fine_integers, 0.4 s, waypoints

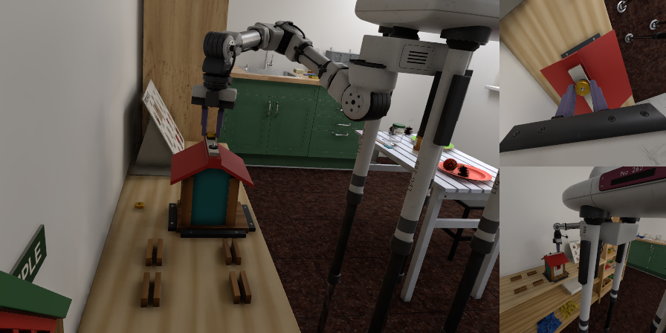R 663 -12 244, 1 1 -100, -97 25 -1, 27. Base. Camera 772 977 528, -21 -91 -35, -98 18 11
66309,-1184,24419,-19146,24765,-13,2676,0,0,0

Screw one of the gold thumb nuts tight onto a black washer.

66213,-1130,24327,-19219,24711,23,4176,1,-13,0
